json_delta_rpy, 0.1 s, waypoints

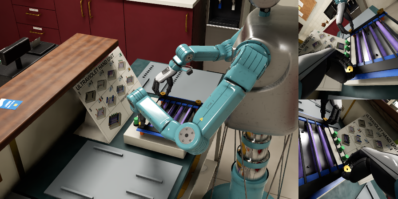R 458 -45 116, 0 0 -100, 83 55 0, 18, tips 15 31 124, 24 64 125, 6 65 125. L 459 206 117, 0 1 -100, -46 89 1, 17, tips 16 -32 123, 24 -63 125, 6 -65 124. Base. Camera -67 1319 1070, 33 -76 -56, -92 -39 -2

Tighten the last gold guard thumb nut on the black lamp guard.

{"right": {"position": {"x": 0.9, "y": -0.2, "z": -0.2}, "rotation": {"roll": 0.0, "pitch": 0.0, "yaw": -31.0}, "grip": 0.03, "thumb": {"thumb_x": 1.0, "thumb_y": 11.0, "thumb_z": -3.0}, "index": {"index_x": -1.0, "index_y": -3.0, "index_z": -1.0}, "middle": {"middle_x": 0.0, "middle_y": -6.0, "middle_z": -2.0}}, "left": {"position": {"x": 1.4, "y": -0.3, "z": 0.0}, "rotation": {"roll": -0.4, "pitch": 0.3, "yaw": -31.0}, "grip": 0.03, "thumb": {"thumb_x": -1.0, "thumb_y": -11.0, "thumb_z": -3.0}, "index": {"index_x": -1.0, "index_y": 6.0, "index_z": -1.0}, "middle": {"middle_x": 0.1, "middle_y": 7.3, "middle_z": -2.1}}, "base": {"forward": -0.2, "left": -0.3, "turn_left": 0.0}}
